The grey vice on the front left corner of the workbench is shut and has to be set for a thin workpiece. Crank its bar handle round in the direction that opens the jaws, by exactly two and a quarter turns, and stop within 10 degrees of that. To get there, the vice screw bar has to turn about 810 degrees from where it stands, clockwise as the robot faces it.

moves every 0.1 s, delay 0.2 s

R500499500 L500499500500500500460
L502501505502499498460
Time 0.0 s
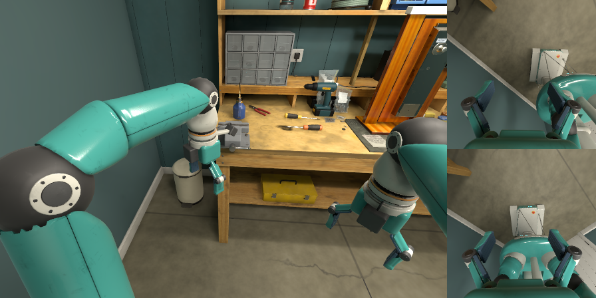C534 R568596310500600500566500425096e556554241 L490596353500600500566500424096e453540291

L505503513506498494460
L507506521510498491460
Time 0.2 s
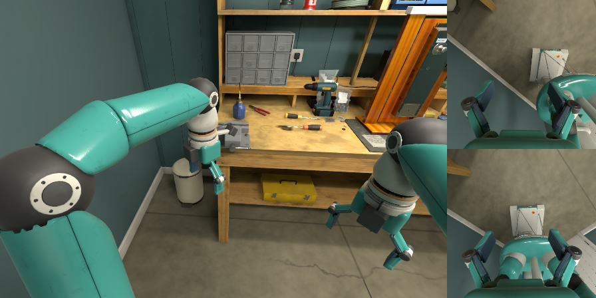C534 R568596310500600500566500425096e556554241 L490596353500600500566500425096e453540291

R499498499 L509508526512497489460
L511509530513496488460
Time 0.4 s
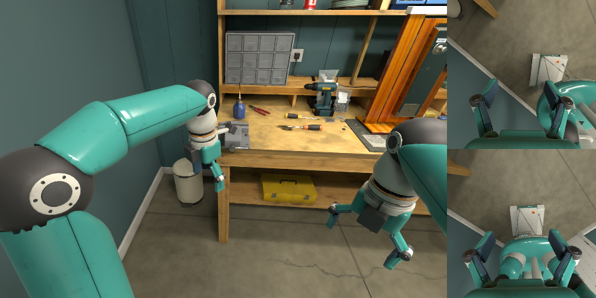C534 R568596310500600500566500425096e556554241 L491597357506600506567501426078e453540291

L512510531514496488460
L512509532514495487460
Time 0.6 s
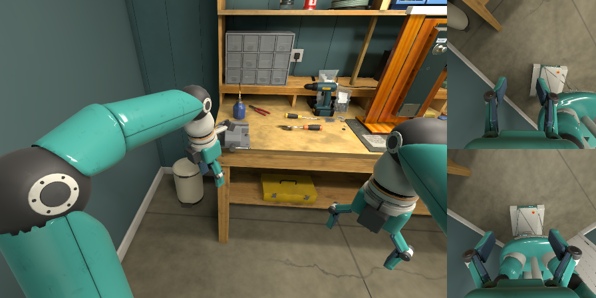C534 R568596310500600500566500425096e557554241 L493599363514598516569502428050e452540290

L512508532514495487472
L512509532515495488500
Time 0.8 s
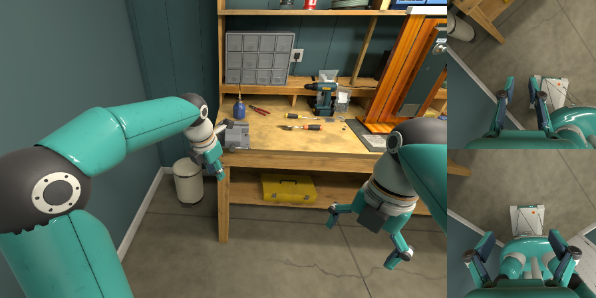C534 R568596310500600500566500425096e556554241 L496602370522594526571503430020e452540290

R500499500 L512509532515495489500
L512508533514494489500
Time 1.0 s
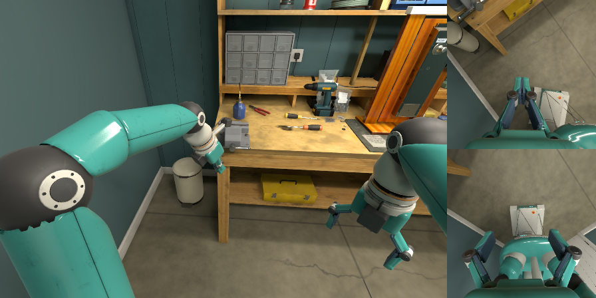C534 R568596310500600500566500425096e557554241 L499604378530588537574503433000e452541291

L512508533514494489500
L511508532515493489500
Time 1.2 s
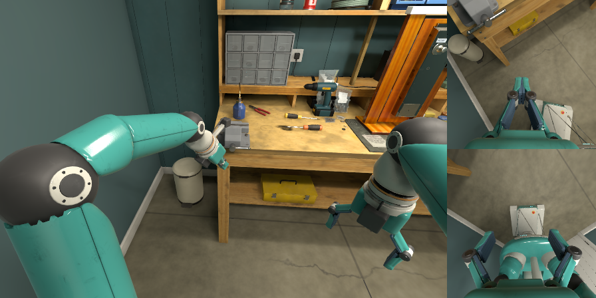C534 R568596310500600500566500425096e556554241 L501606385535581547577504437000e453541293

L511508531515492490500
L511508531515492491500
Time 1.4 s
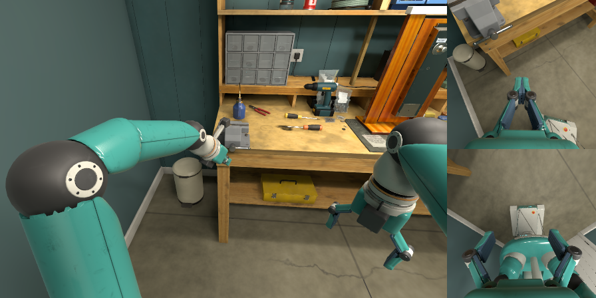C534 R568596310500600500566500425096e557554241 L504608392539573557581504441000e454542296

L512508531515492491500
L512508530514491491500
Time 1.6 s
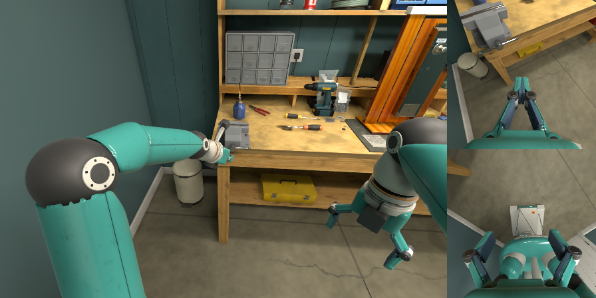C534 R568596310500600500566500425096e557554241 L506610399540563567584504446000e456543300

L511507529514490492500
L511506527515489493500
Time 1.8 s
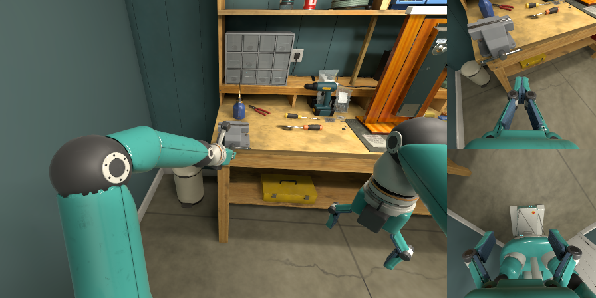C534 R568596310500600500566500425096e556554241 L509612406539552576588504452000e458545305

L510506526515489493500
L510507525514489494500
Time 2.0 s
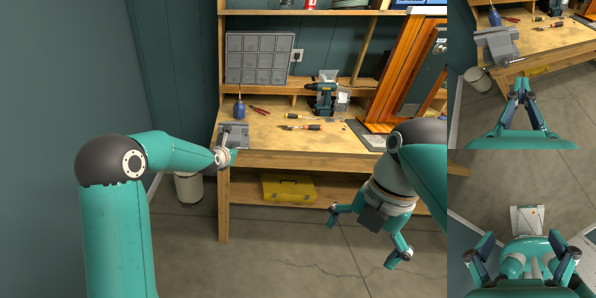C534 R568596310500600500566500425096e557554241 L511614413535542584591503460000e461548311

L510506523514488495500
L509505521514488495500
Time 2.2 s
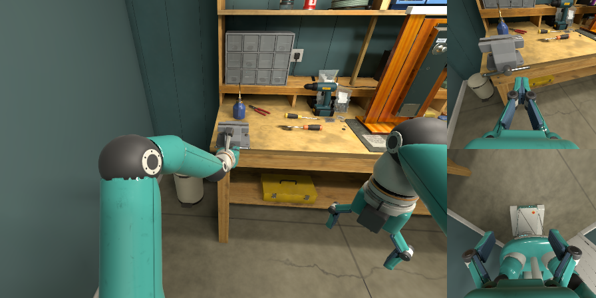C534 R568596310500600500566500425096e556554241 L513616419530531590595503468000e464552317

L508505519514488496500
L506504515513489496500
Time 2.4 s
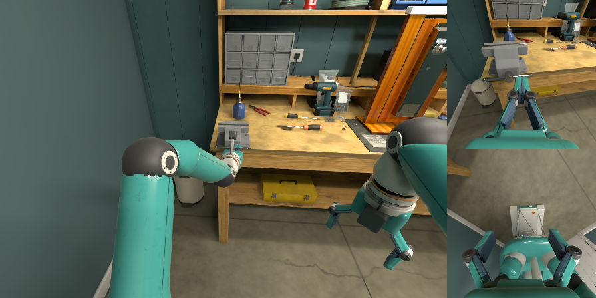C534 R568596310500600500566500425096e556554241 L516617424522520595597502477000e469557323

L505503511511491497500
L503501506508494498500
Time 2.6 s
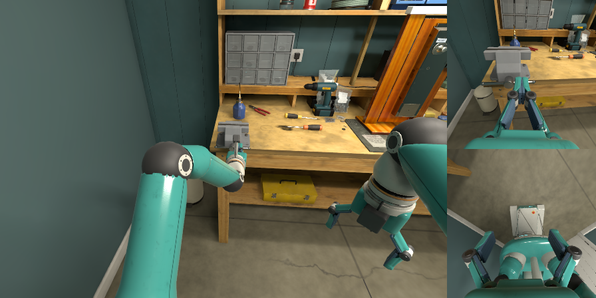C534 R568596310500600500566500425096e556554241 L517619428514509599599501486000e475563328

L501500502
hold
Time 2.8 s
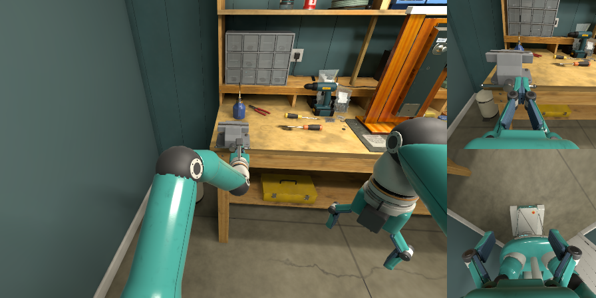C534 R568596310500600500566500425096e556554241 L518620430508502600600500492000e479568332

hold
hold
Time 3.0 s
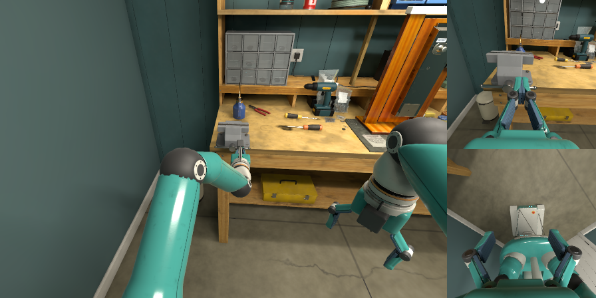C534 R568596310500600500566500425096e556554241 L518620430507500600600500493000e480570333

hold
hold
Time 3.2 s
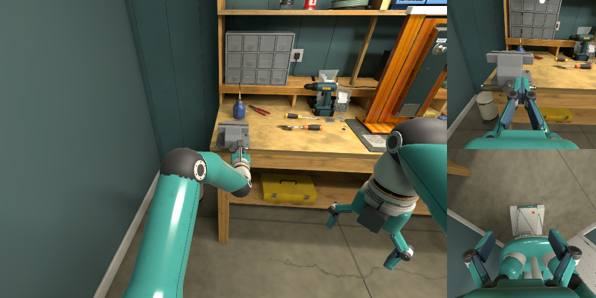C534 R568596310500600500566500425096e556554241 L518620430507500600600500493000e480570333

L499497499
hold
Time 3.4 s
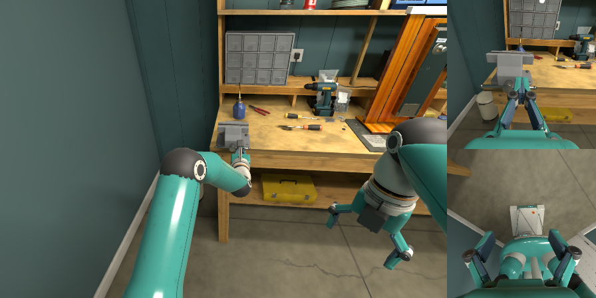C534 R568596310500600500566500425096e556554241 L518620430507500600600500493000e480570333

hold
L500499501
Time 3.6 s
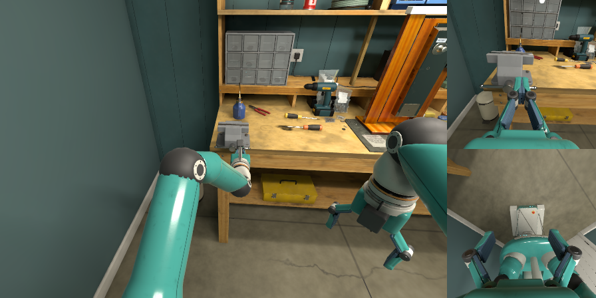C534 R568596310500600500566500425096e556554241 L518619430507500600600500493000e480569333

L500499507
L501499515
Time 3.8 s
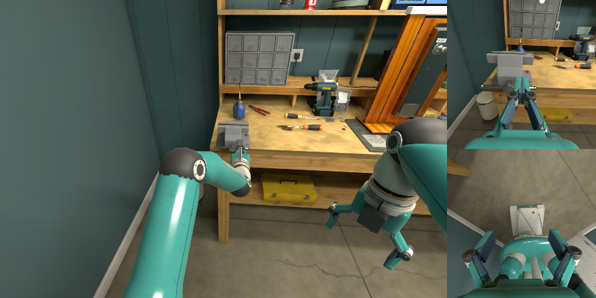C534 R568596310500600500566500425096e556554241 L518619430507500600600500493000e480569333

L502500521
L504501523
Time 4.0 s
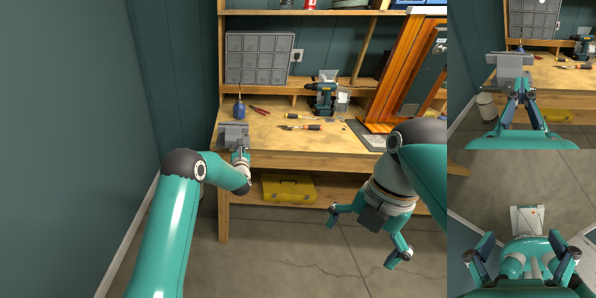C534 R568596310500600500566500425096e556554241 L518620433507500600600500493000e480570334

L507503521
L508505516
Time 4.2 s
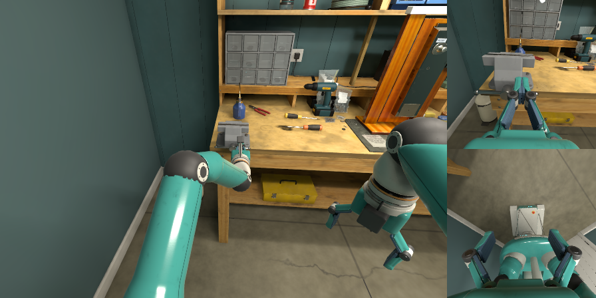C534 R568596310500600500566500425096e556554241 L519620438507500600600500493000e481573335

L509509510
L510514504
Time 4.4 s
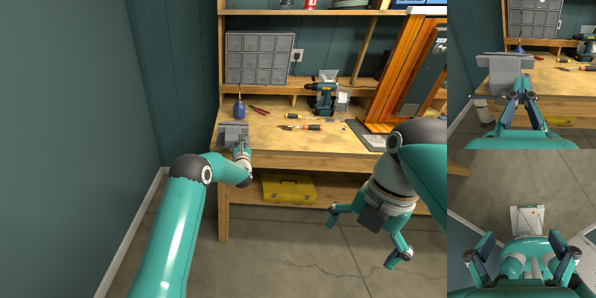C534 R568596310500600500566500425096e556554241 L521621443507500600600500493000e483576337

L509520500
L507525499
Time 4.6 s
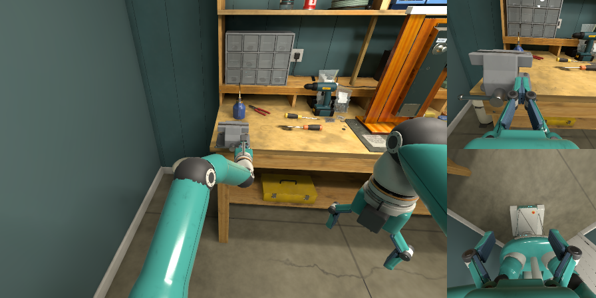C534 R568596310500600500566500425096e556554241 L523624444507500600600500493000e485580339

L499531499
L492541500499500500500
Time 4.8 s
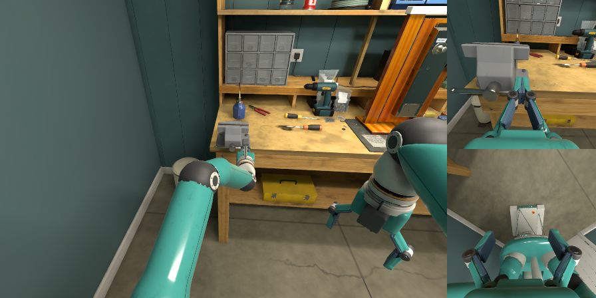C534 R568596310500600500566500425096e556554241 L525628445506499600600500494000e487583340

L481542500
L472536501
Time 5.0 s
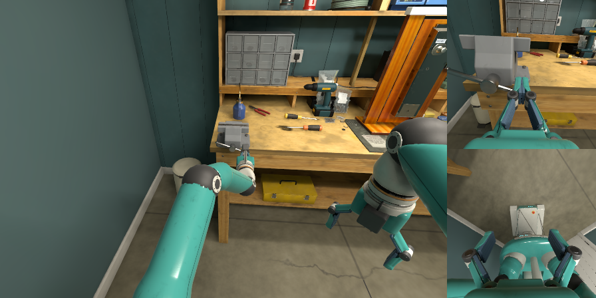C534 R568596310500600500566500425096e557554241 L524634445506498600600500494000e488587343

L462520502
L458507502
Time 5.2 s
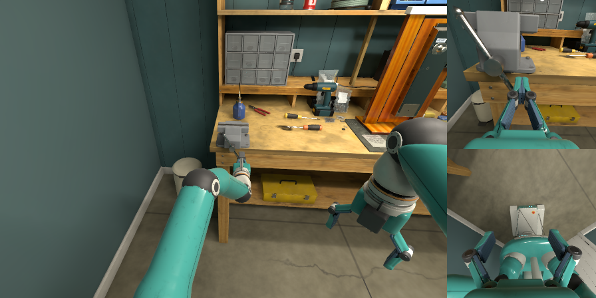C534 R568596310500600500566500425096e556554241 L520643444506499600600500494000e487592344

L457494502
L456484503
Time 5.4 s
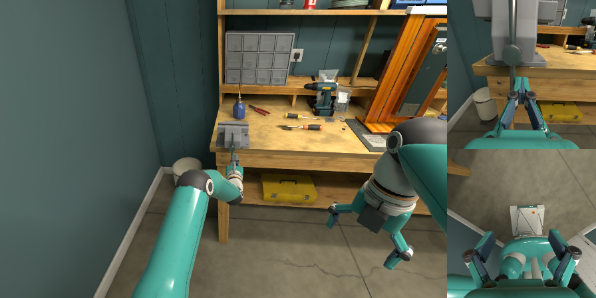C534 R568596310500600500566500425096e556554241 L512646445507499600600500493000e483594345

L464471502
L474461501500499500500
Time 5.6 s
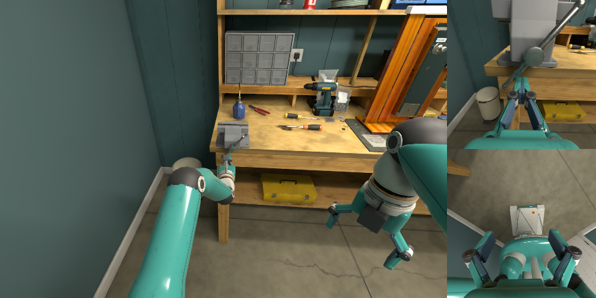C534 R568596310500600500566500425096e556554241 L504645445507500600600500493000e477592345

L487456500
L499455499
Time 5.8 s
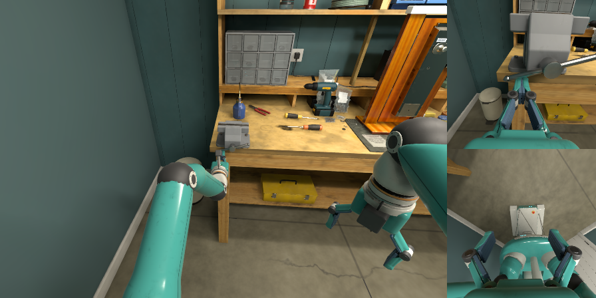C534 R568596310500600500566500425096e556554241 L498639445507501600600500493000e473587344

L511454498
L523457497
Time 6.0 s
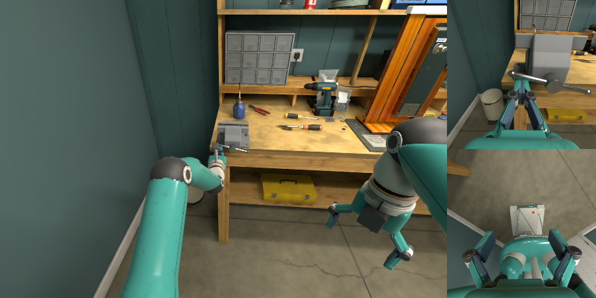C534 R568596310500600500566500425096e556554241 L496632445507502600600501493000e471581341

L533472495
L539486496
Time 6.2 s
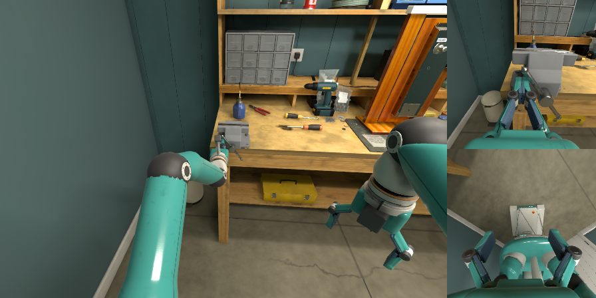C534 R568596310500600500566500425096e557554241 L500622445506501600600500494000e471576338

L542500496
L543510495
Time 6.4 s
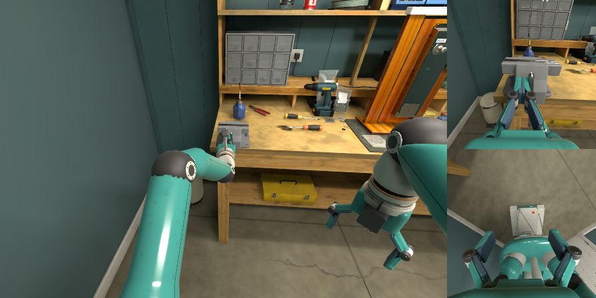C534 R568596310500600500566500425096e557554241 L507618445506501600600500494000e474573337

L538523495
L529533496
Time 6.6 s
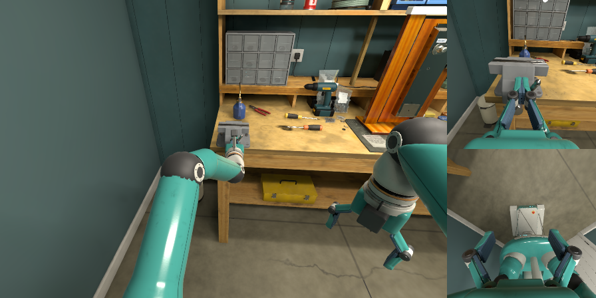C534 R568596310500600500566500425096e557554241 L515618444505500600600500495000e479575337

L516541497
L505543498
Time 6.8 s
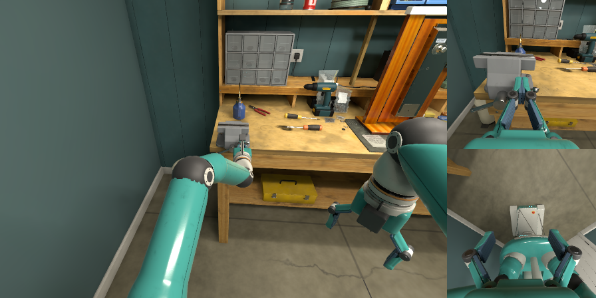C534 R568596310500600500566500425096e556554241 L522623444505499600600500495000e484579339

L492544499
L481544500
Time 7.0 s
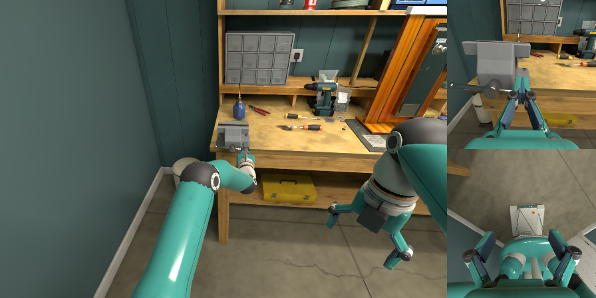C534 R568596310500600500566500425096e556554241 L524631443505498600600500495000e487584341

L469535501
L461522502
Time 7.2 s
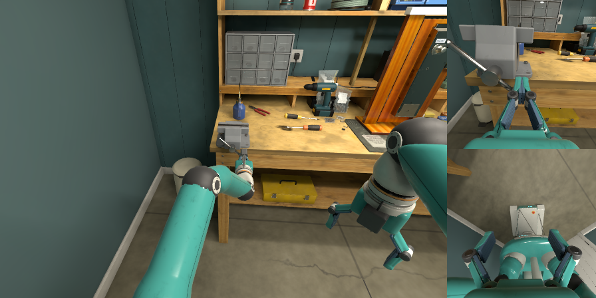C534 R568596310500600500566500425096e556554241 L522639443506498600600500494000e488589343

L457507502
L456496502
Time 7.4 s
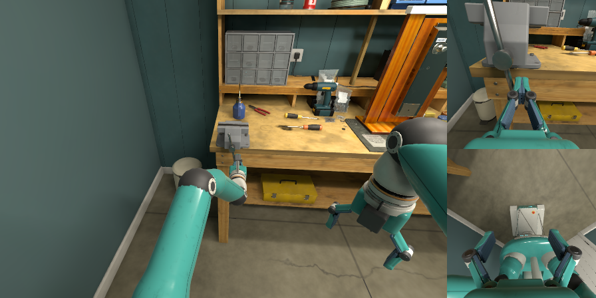C534 R568596310500600500566500425096e556554241 L515645443507499600600500493000e484592344

L457485502
L464472501
